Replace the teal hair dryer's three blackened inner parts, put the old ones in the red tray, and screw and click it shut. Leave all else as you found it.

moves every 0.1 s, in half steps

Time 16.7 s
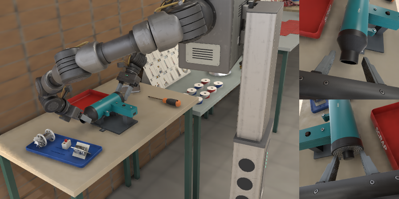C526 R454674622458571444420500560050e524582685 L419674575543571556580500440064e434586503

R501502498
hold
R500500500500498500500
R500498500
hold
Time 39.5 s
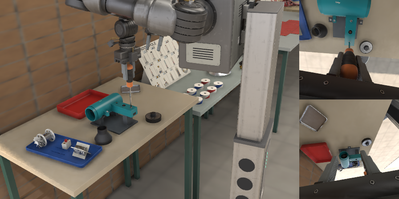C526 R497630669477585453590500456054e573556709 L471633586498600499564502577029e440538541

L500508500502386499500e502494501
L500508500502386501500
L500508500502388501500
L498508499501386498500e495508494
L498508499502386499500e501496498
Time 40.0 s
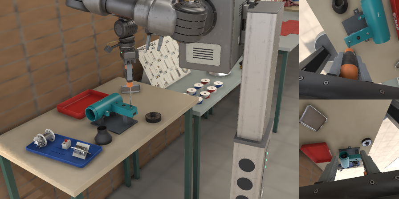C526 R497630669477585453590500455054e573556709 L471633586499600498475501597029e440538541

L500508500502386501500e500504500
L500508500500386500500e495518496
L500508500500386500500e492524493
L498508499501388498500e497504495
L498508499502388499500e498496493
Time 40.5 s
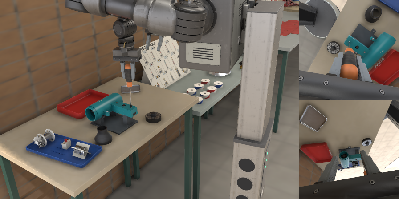C526 R497630669477585453590500455054e573556709 L471633586501600498404501527029e440538540

L500508500502386501500e495512494
L500508500500394500500e493518494
L500508500500434500500
L498508499501474498500
hold
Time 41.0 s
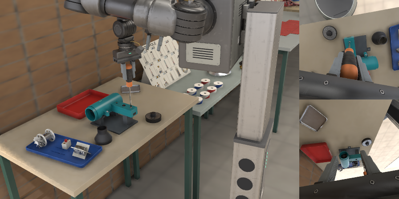C526 R497630669477585453590500455054e573556709 L471633586501600500414501449029e439540539

hold
L500498500500518500500
L500490500500540500500
L500488500500572500500
L500494500500602500500e505478504
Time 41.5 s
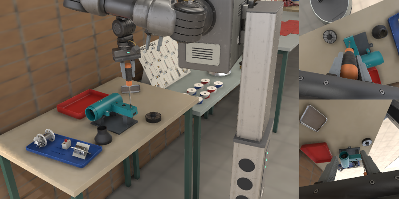C526 R497630669477585453590500455054e573556709 L471632586502600499403502476029e439538539

L501498498500616500500
L500498500500620500500
L500500500500620500500e511480512
L499500502500618500500
L499498502500620500500
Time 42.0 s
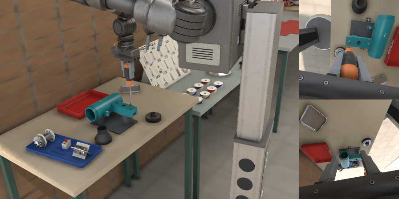C526 R497630669477585453590500455054e573556709 L471632586500600498427502568029e442533542

L500500500502618501500e507482504
L501500498502620501500
L501500498500622500500
L500500500500620500500e510482507
L499500502500618500500
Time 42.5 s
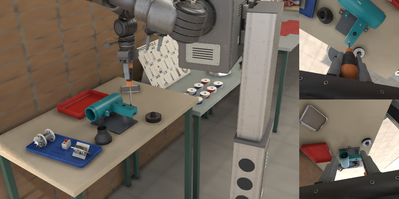C526 R497630669477585453590500455054e573556709 L471632586499600499539501592029e444528543

L500498500500620500500
L502498499500618500500
L501500498500618500500e511482505
L501500498500618500500
L502498501500620500500
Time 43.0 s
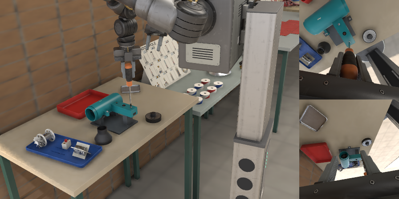C526 R497630669477585453590500456054e573556709 L471632586499600501600501505029e446524544

L502498501500620500500
L501500498500620500500e510484503
L501502498500614500500
L500506500500588500500
L500510500500552500500
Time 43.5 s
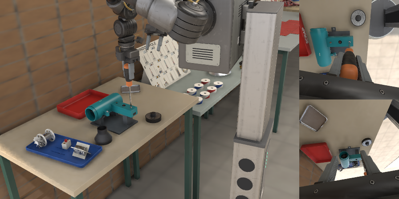C526 R497630669477585453590500456054e573556709 L471632586500600502557502418029e448521545

L500508500500496500500
L500504500501446498500e496508499
L500504500501408498500
L500504500502388501500
L500504500502378501500
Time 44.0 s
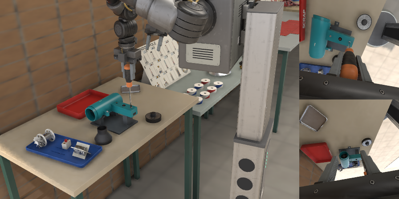C526 R497630669477585453590500455054e573556709 L471633586499600501590501456029e447523545

L498504501502376499500e491518495
L498504501501376498500
L500504500502378501500
L500504500502378501500
L500504500502376501500e492518498
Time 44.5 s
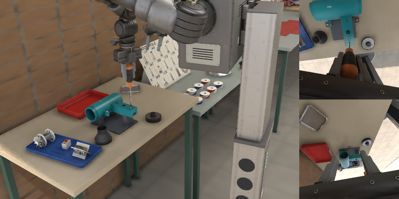C526 R497630669477585453590500456054e573556709 L471633586498600500579502561029e445528544

L499504502502376499500
L500504500502376501500
L500504500502376501500
L498504499502376499500e490518491
L498504499502378499500
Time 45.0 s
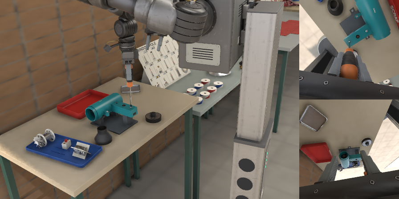C526 R497630669477585453590500455054e573556709 L471633586499600498478501598029e442532543

L500504500500378500500
L500504500500378500500
L500504500502376501500e489520488
L500504500502376501500
L500504500502376501500
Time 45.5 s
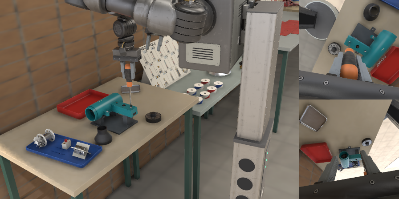C526 R497630669477585453590500455054e573556709 L471633586501600499403501523029e440537541

L498504499502376499500e493518489
L498504499501384498500
L500504500500428500500
L500504500500472500500
hold
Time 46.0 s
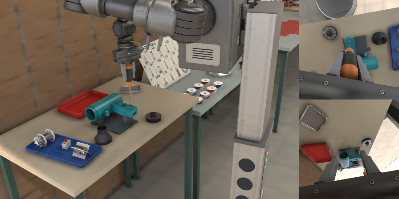C526 R497630669477585453590500455054e573556709 L471633586502600500414501449029e439540539

hold
L500496500502516501500
L500490500502538501500
L498490499500572500500
L500494500500602500500
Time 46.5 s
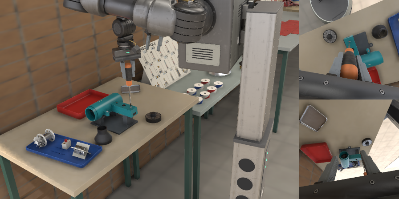C526 R497630669477585453590500455054e573556709 L471631586501600500403501476029e439538539

L500498500500616500500e507480506
L500500500500620500500
L500500500500620500500
L500500500500620500500e510480509
L500498500500620500500
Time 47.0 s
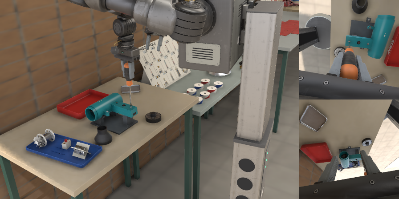C526 R497630669477585453590500455054e573556709 L471631586501600499427501568029e441533541

L500498500499620502500
L500500500500620500500e508482507
L500500500500618500500
L500500500500618500500
L500500500500620500500e507482504
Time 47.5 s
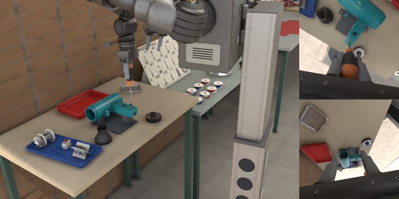C526 R497630669477585453590500455054e573556709 L471632586499600499539502592029e444529543

L500498500500620500500
L501498498500618500500
L502500499501620498500e508482500
L502500501501620498500
L500500500500620500500
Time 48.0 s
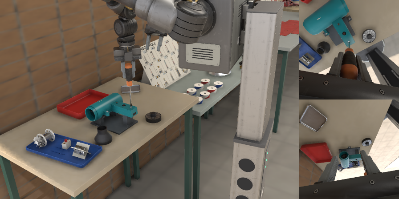C526 R497630669477585453590500456054e573556709 L471632586499600501600501505029e446524544

L500498500500620500500
L501498498500620500500e508484502
L501500498500614500500
L501506498500588500500
L500512500500550500500
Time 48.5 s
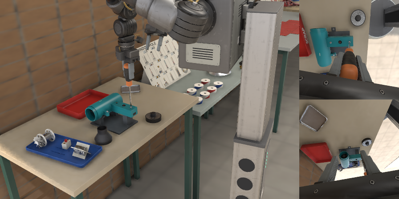C526 R497630669477585453590500455054e573556709 L471632586500600501557501418029e447521545

L500510500500496500500
L500504500500446500500e498508501
L500504500502408499500
L498504499502386499500e493514496
L500504500500378500500
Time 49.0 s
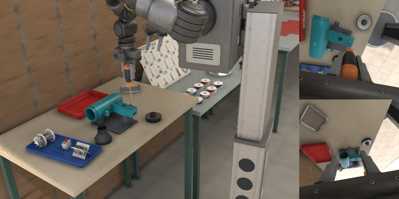C526 R497630669477585453590500456054e573556709 L471633586499600501590501456029e446523544

L499504502500376500500
L500504500500378500500
L500504500502376501500
L500504500502376501500e491518495
L498504499502378499500
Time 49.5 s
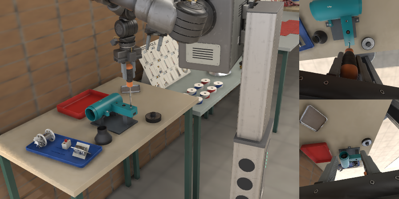C526 R497630669477585453590500456054e573556709 L471633586498600499578502562029e444528544

L498504499502378499500
L500504500500378500500e492518498
L499504502500376500500
L500504500500376500500
L500504500502376501500e490520491
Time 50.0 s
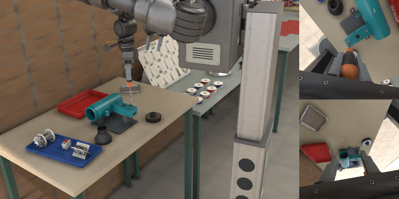C526 R497630669477585453590500455054e573556709 L471633586500600498478502598029e442533543

L500504500502378501500
L500504500502376501500
L500504500502376501500
L500504500500376500500e490522491
L500504500500376500500
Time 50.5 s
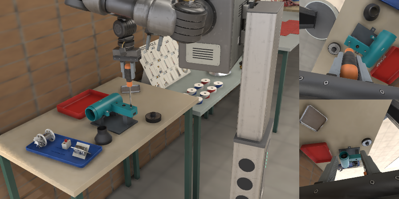C526 R497630669477585453590500455054e573556709 L471633586501600498403501522029e440538541

L500504500502378501500e491518489
L501504498502384501500
L498504499501426498500
L498504499501472498500
hold
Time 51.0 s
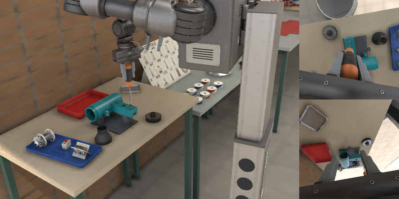C526 R497630669477585453590500455054e573556709 L471633586502600500414502449029e438541539

hold
L500496500500516500500
L500490500500538500500
L500490500500572500500e505476504
L500494500500602500500e507476506
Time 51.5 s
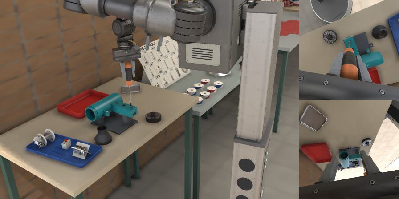C526 R497630669477585453590500455054e573556709 L471631586502600499403502476029e439538539

L500498500500616500500
L500500500500620500500
L498498499500620500500e510478509
L500498500500620500500
L500500500502620501500
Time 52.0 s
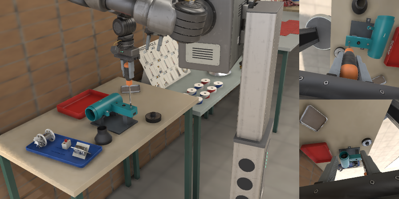C526 R497630669477585453590500455054e573556709 L471631586500600498434502575029e441534541

L500500500502620501500e507482504
L500500500500620500500
L502500501500620500500
L500500500500620500500e509480505
L500498500500620500500
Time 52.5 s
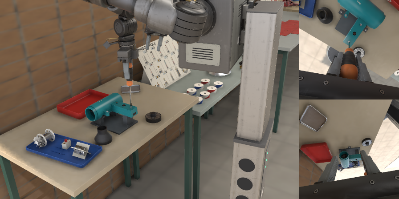C526 R497630669477585453590500456054e573556709 L471631586499600499539501592029e443529543

L500498500500620500500
L502500501500618500500
L502500499500620500500e509482505
L501498498500618500500
L500498500500620500500
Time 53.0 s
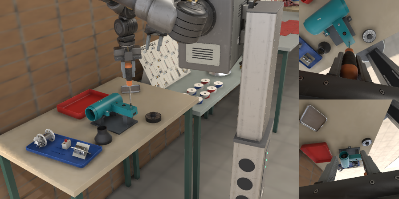C526 R497630669477585453590500455054e573556709 L471631586499600501600501505029e445525544

L500500500500620500500e506486502
L501500498500620500500
L501500498500614500500
L501506498500588500500e507492504
L500512500500550500500
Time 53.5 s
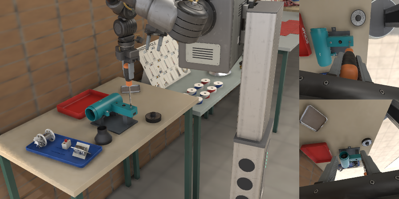C526 R497630669477585453590500455054e573556709 L471632586500600502557502418029e447522544

L500508500500496500500
L499504502500446500500
L500502500501408498500
L498502499502386499500e491516495
L500504500502378501500
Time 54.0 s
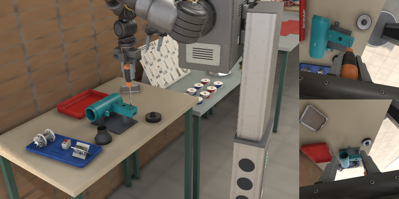C526 R497630669477585453590500455054e573556709 L471633586499600501590501456029e446524544

L500504500500376500500
L500504500500378500500
L500504500500376500500e494514498
L500504500502376501500
L500504500502376501500
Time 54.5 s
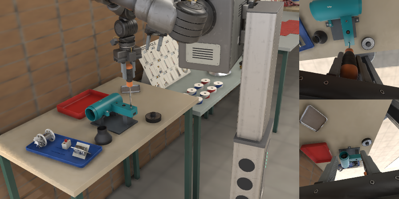C526 R497630669477585453590500455054e573556709 L471633586498600500579502562029e444528544

L498504499502376499500
L498504499502378499500e492518493
L500504500501378498500
L500504500500378500500
L500504500500376500500
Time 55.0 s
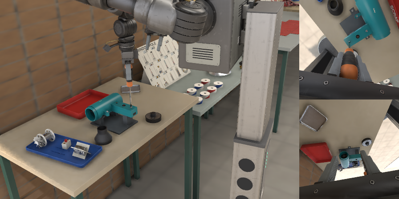C526 R497630669477585453590500455054e573556709 L471633586499600498478502598029e442533542

L500504500500376500500
L500504500502376501500e490520491
L500504500502376501500
L500504500502376501500
L500504500500378500500e489522488
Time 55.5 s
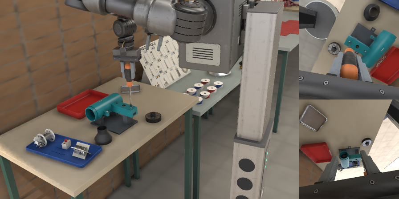C526 R497630669477585453590500455054e573556709 L471632586501600498402501522029e440538540

L498504499501378498500
L500504500502384501500e491518489
L500504500502428501500
L500504500500472500500
hold
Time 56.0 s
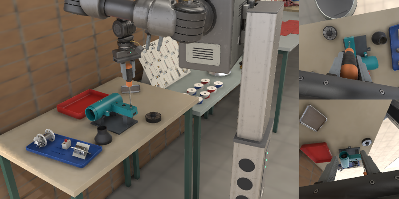C526 R497630669477585453590500455054e573556709 L471632586502600500414501449029e439541539

hold
L500496500500516500500
L498490499502538501500
L498490499502572501500e502480499
L501494498500602500500e505478504
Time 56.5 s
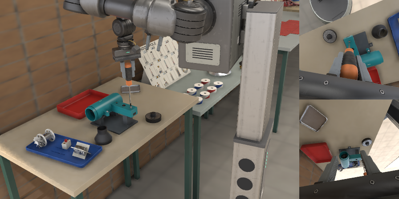C526 R497630669477585453590500456054e573556709 L471631586501600500403501476029e439539539

L501498498498616499500
L500500500500620500500
L499500502500618500500e507480506
L499498502500618500500
L500498500500620500500
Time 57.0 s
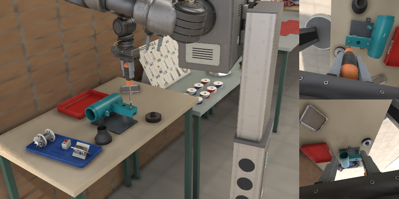C526 R497630669477585453590500455054e573556709 L471631586500600498434501575029e441534541

L500500500500620500500e508480507
L500500500500620500500
L500500500500620500500
L500500500500620500500e507480504
L502500501500620500500
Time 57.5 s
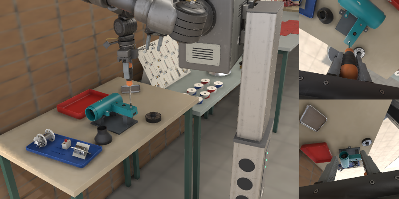C526 R497630669477585453590500456054e573556709 L471631586499600499539501592029e443530543

L502498501500620500500
L500498500500620500500
L501500498500618500500e506482500
L501500498501618498500
L500498500501620498500
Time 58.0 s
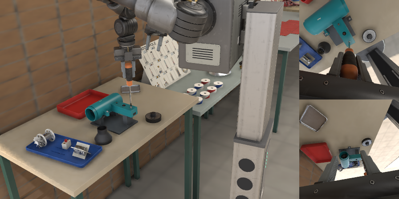C526 R497630669477585453590500456054e573556709 L471631586499600501600501505029e445525543

L501500498500620500500e508482502
L501500498500620500500
L501500498500614500500
L502506501500588500500
L500510500500550500500
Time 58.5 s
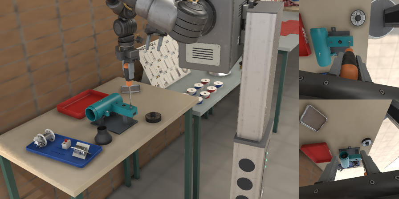C526 R497630669477585453590500455054e573556709 L471632586500600502557501418029e446522544

L500508500500496500500
L500504500502446501500e498506499
L500504500502408501500
L500504500500388500500
L498504501501378498500
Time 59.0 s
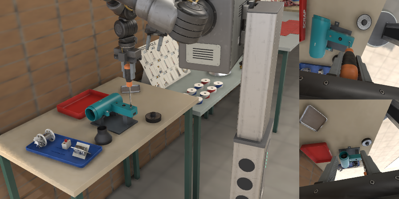C526 R497630669477585453590500456054e573556709 L471632586499600501584502446029e446525544

L498504499502376499500e491516495
L500504500502376501500
L500504500500378500500
L499504502500378500500
L500504500502376501500e491518495
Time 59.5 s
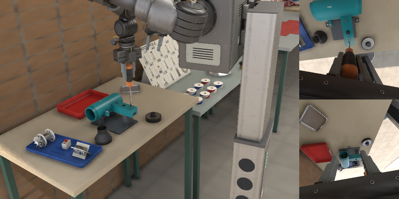C526 R497630669477585453590500455054e573556709 L471632586498600499579502562029e444529543

L498504499502376501500
L498504499502376499500
L498504499502376499500e492520493
L500504500502376501500
L500504500500378500500
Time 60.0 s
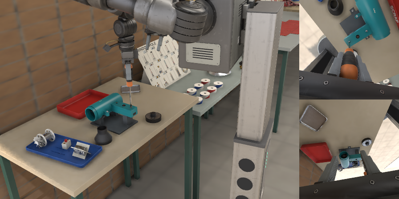C526 R497630669477585453590500455054e573556709 L471632586499600498478501598029e442533542

L500504500500378500500
L500504500502378501500e489520488
L500504500502376501500
L500504500502376501500
L500504500502376499500e489520486
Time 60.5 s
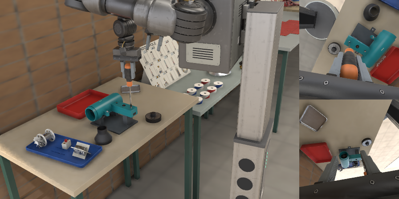C526 R497630669477585453590500455054e573556709 L471632585501600499403501522029e440539540

L498504499501378498500e498498493
L500504500500384500500e501492498
L500504500500426500500
L500504500500472500500
hold
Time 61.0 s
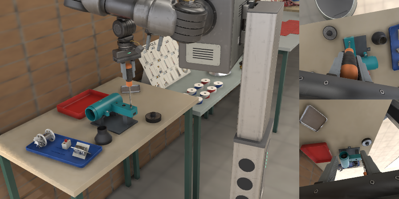C526 R497630669477585453590500455054e573556709 L471632586502600500414501449029e439538539

hold
L498496499502516501500
L500490500502538501500
L500490500500572500500e505480504
L500494500500602500500e508474507
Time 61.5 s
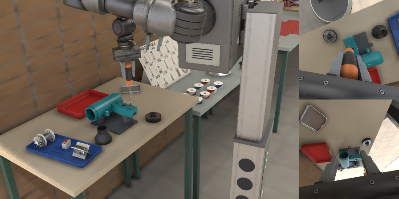C526 R497630669477585453590500455054e573556709 L471631586502600500406501467029e440536540

L500498500500616500500
L500500500500620500500
L498498499500620500500
L498500499500620500500e512480510
L500500500500620500500
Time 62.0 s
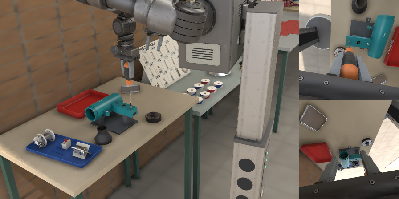C526 R497630669477585453590500455054e573556709 L471631586501600499435501576029e442531542

L500498500500618500500
L502498501500620500500e508482507
L500500500500620500500
L500500500502620501500e512480508
L500500500502620501500
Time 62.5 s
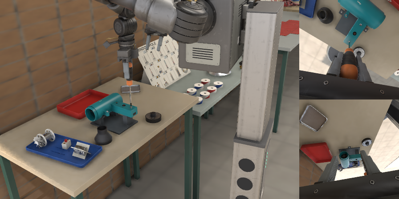C526 R497630669477585453590500455054e573556709 L471631586499600499539501592029e445526544

L500498500500620500500
L501500498500620500500
L502500501500618500500e509482505
L500500500500620500500
L502498501500622500500
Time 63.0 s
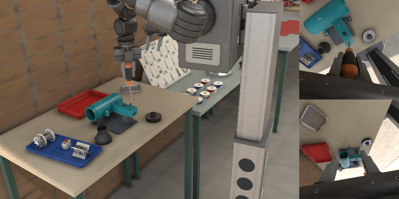C526 R497630669477585453590500456054e573556709 L471631586499600501599501517029e447522545

L502500499500620500500e510484503
L501498498500618500500
L499500498500614500500
L500506500500588500500
L500512500500550500500
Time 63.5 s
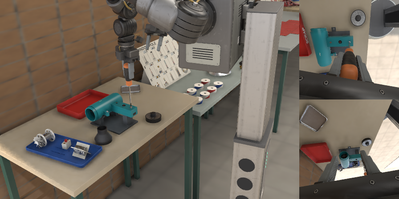C526 R497630669477585453590500456054e573556709 L471632586500600502557501418029e449519545

L500508500500496500500e501504504
L500504500500446500500e498508501
L500504500500408500500
L500504500500388500500e490518497
L498504499502378499500
